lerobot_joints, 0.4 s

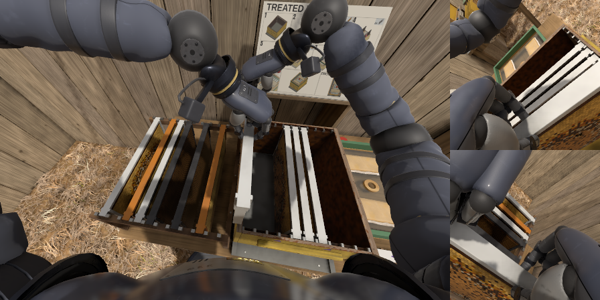R joints 71 32 -45 103 85 -89 -21, 518 -77 511, 14 -2 -99, 15 99 0, 9, tips 15 31 124, 15 63 125, 6 45 63, -11 43 56, -22 42 51. L joints 122 25 -105 116 120 -41 -20, 380 -56 510, 13 -1 -99, 15 99 1, 9, tips 15 -31 124, 15 -64 124, 6 -45 63, -10 -42 56, -22 -42 51. Torso joints 673. Base. Head 0 54. Camera 125 0 806, 58 0 -81, 0 -100 0
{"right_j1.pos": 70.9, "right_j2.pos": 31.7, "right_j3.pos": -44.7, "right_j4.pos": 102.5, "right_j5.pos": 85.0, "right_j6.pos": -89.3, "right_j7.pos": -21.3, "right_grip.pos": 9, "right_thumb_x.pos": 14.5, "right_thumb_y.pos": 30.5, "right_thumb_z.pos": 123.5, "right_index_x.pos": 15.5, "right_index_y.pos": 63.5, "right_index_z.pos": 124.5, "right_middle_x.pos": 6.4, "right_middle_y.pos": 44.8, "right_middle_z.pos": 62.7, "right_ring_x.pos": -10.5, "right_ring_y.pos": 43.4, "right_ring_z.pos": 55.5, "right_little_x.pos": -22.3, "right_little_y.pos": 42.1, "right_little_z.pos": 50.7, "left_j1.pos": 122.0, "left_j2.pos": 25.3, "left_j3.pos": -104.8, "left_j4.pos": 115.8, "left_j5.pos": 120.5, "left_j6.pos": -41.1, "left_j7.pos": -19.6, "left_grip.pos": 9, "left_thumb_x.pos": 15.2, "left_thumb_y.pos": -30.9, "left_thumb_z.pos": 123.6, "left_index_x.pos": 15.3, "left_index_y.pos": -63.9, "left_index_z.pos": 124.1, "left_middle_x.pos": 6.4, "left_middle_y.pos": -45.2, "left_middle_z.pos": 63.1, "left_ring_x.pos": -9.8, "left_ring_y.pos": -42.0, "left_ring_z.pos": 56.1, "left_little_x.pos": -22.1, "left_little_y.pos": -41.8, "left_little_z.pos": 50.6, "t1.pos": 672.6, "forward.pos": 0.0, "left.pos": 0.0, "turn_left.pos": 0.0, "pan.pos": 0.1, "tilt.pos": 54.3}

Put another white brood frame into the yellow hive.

{"right_j1.pos": 66.7, "right_j2.pos": 44.7, "right_j3.pos": -37.6, "right_j4.pos": 104.2, "right_j5.pos": 93.4, "right_j6.pos": -92.1, "right_j7.pos": -30.7, "right_grip.pos": 0, "right_thumb_x.pos": 21.0, "right_thumb_y.pos": 70.0, "right_thumb_z.pos": 102.9, "right_index_x.pos": 23.6, "right_index_y.pos": 24.8, "right_index_z.pos": 102.7, "right_middle_x.pos": 6.4, "right_middle_y.pos": 44.8, "right_middle_z.pos": 62.7, "right_ring_x.pos": -10.7, "right_ring_y.pos": 43.7, "right_ring_z.pos": 55.2, "right_little_x.pos": -21.7, "right_little_y.pos": 41.7, "right_little_z.pos": 50.7, "left_j1.pos": 122.9, "left_j2.pos": 7.7, "left_j3.pos": -103.8, "left_j4.pos": 104.7, "left_j5.pos": 119.6, "left_j6.pos": -37.3, "left_j7.pos": -12.1, "left_grip.pos": 0, "left_thumb_x.pos": 20.4, "left_thumb_y.pos": -70.2, "left_thumb_z.pos": 103.4, "left_index_x.pos": 23.5, "left_index_y.pos": -25.6, "left_index_z.pos": 103.0, "left_middle_x.pos": 6.4, "left_middle_y.pos": -44.4, "left_middle_z.pos": 63.8, "left_ring_x.pos": -9.9, "left_ring_y.pos": -41.7, "left_ring_z.pos": 56.4, "left_little_x.pos": -21.4, "left_little_y.pos": -40.9, "left_little_z.pos": 51.1, "t1.pos": 674.0, "forward.pos": 0.0, "left.pos": 0.0, "turn_left.pos": 0.0, "pan.pos": 0.0, "tilt.pos": 54.3}
